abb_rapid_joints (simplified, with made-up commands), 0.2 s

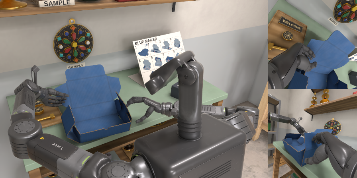R joints 51 62 -57 120 136 0 -42, 495 -88 887, 26 81 -53, 68 23 69, 75, tips 15 2 125, 21 91 125, 4 92 125, -13 93 122, -28 94 108. L joints 102 34 -92 48 131 -55 51, 723 169 930, -8 -92 -38, -82 -16 55, 15, tips 16 -30 124, 21 -61 125, 4 -60 125, -13 -61 122, -27 -63 109. Torso joints 173. Base. Camera -299 414 1569, 73 -46 -51, -52 -86 4
T_ROB_R: MoveAbsJ [50.8,61.8,-57.3,120.2,136.1,0.3,-41.6], v10, fine, tool0;
T_ROB_R: g_MoveTo 75.1;
T_ROB_R: Set_thumb [15.4,1.6,124.6];
T_ROB_R: Set_index [20.5,91.5,125.2];
T_ROB_R: Set_middle [4.0,91.8,125.1];
T_ROB_R: Set_ring [-12.6,92.5,122.0];
T_ROB_R: Set_little [-27.9,93.7,107.6];
T_ROB_L: MoveAbsJ [102.1,34.2,-92.1,48.0,131.0,-55.2,50.8], v10, fine, tool0;
T_ROB_L: g_MoveTo 15.1;
T_ROB_L: Set_thumb [15.5,-30.2,124.3];
T_ROB_L: Set_index [21.2,-60.9,125.3];
T_ROB_L: Set_middle [4.1,-59.7,125.4];
T_ROB_L: Set_ring [-12.5,-60.7,121.5];
T_ROB_L: Set_little [-27.2,-62.9,109.3];
Set_torso [172.5];
Set_base [0.0,0.0,0.0];

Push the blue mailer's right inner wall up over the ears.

T_ROB_R: MoveAbsJ [50.9,61.8,-57.4,120.2,136.1,0.2,-41.6], v10, fine, tool0;
T_ROB_R: Set_thumb [15.4,1.4,124.5];
T_ROB_R: Set_index [21.3,91.6,125.5];
T_ROB_R: Set_middle [4.0,91.4,125.1];
T_ROB_R: Set_ring [-12.5,92.7,122.0];
T_ROB_R: Set_little [-27.7,92.9,107.7];
T_ROB_L: MoveAbsJ [101.2,37.3,-90.3,53.2,131.1,-52.7,48.3], v150, fine, tool0;
T_ROB_L: g_MoveTo 7.1;
T_ROB_L: Set_thumb [14.5,-34.2,124.3];
T_ROB_L: Set_index [21.2,-55.9,125.3];
T_ROB_L: Set_middle [4.1,-54.7,125.4];
T_ROB_L: Set_ring [-12.5,-55.7,121.5];
T_ROB_L: Set_little [-27.2,-57.9,109.3];
Set_base [0.1,0.1,0.0];
